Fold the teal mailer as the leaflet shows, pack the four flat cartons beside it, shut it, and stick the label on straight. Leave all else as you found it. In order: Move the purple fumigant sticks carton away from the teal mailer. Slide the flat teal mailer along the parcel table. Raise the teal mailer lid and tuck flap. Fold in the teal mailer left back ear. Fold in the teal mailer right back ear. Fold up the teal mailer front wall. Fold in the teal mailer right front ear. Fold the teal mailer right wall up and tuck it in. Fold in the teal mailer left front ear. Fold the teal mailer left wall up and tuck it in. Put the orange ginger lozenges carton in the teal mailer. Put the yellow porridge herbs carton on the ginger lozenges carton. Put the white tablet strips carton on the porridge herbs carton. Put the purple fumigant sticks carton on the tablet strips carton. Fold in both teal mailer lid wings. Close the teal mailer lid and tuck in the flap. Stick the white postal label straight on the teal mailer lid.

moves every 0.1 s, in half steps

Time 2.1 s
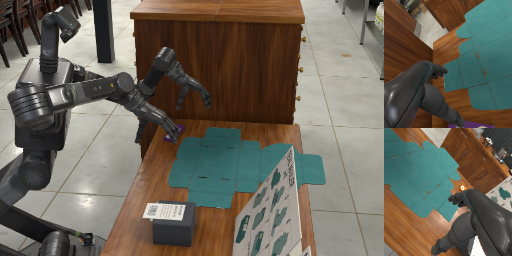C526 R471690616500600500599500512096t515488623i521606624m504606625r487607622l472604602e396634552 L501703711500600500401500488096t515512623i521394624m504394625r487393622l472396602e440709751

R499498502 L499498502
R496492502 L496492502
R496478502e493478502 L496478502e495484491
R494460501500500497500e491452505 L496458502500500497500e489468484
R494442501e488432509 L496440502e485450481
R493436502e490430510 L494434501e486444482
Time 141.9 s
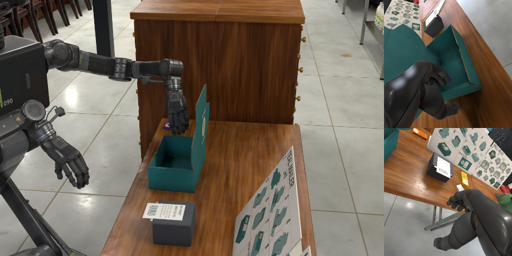C526 R412701572505600497589495455078t515500624i521593626m504593625r487594621l472593608e336660524 L485709675513599505496496600047t515484624i521422625m504422625r487422621l473419609e427677749

L457480540497460500500t500503500i500498500m500497500r500497500l500498500
L458480538496460502500t500503500i500497500m500498500r500497500l500498500
L457480535496460502500m500498500l500498500
L460480535496462502500t500503500i500497500m500497500r500497500l500497500
L459482537498460503500
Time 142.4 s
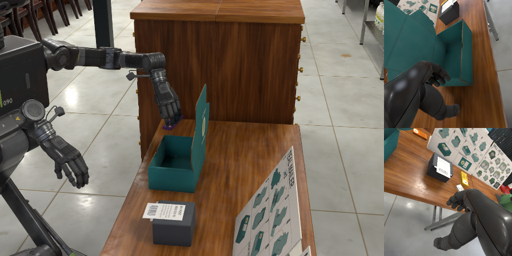C526 R412701572505600497589495455078t515500624i521593626m504593625r487594621l472593608e336660524 L475704685510599505462499592056t515489624i521418625m504417625r487417621l473415609e414669762

L459480539498460503500t500503500i500497500m500497500r500497500
L459480539498458503500l500499500
L461480541499460502500t500504500i500497500m500497500r500497500l500497500
L463482537499462502500
L473488525499474502500
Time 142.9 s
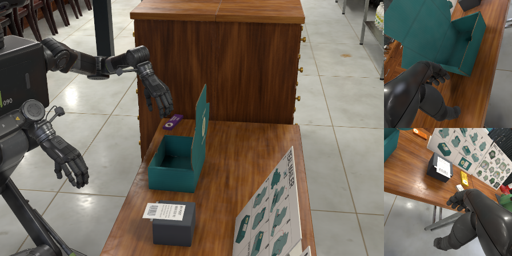C526 R412701572505600497589495455078t515500624i521593626m504593625r487594621l472593608e336660524 L466700695507600505434501575064t515493624i521414625m504414625r487413621l473411609e401680764

L487494510
hold
hold
hold
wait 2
L500500497
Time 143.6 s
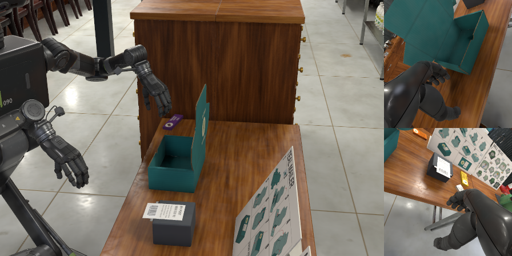C526 R412701572505600497589495455078t515500624i521593626m504593625r487594621l472593608e336660524 L465700696506600505432500573064t515493624i521414625m504414625r487413621l473411609e399682764

hold
hold
hold
hold
B507498506
B518495517
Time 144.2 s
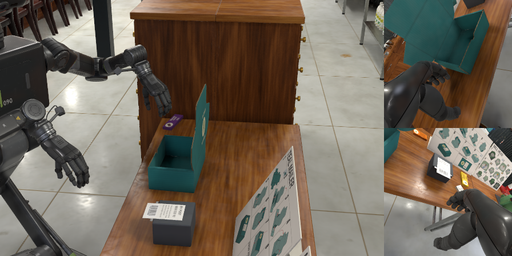C526 R413700572505600497589494456078t515500624i521593626m504593625r487594621l472593608e337660523 L465700696507600505431501573064t515493624i521414625m504414625r487413621l473411609e399682764

B531492531
B543489542
B554487552
B562485559
B565485563
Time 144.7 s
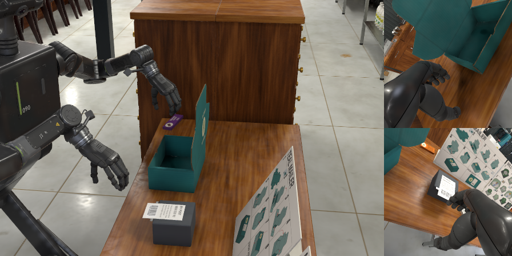C526 R445701567505600498596495471078t515500624i521593626m504593625r487594621l472593608e373660508 L475700698505600507420500560064t515493624i521414625m504414625r487413621l473411609e398682755

B565485563
B564486562
B559486558
B551488550
B540490539
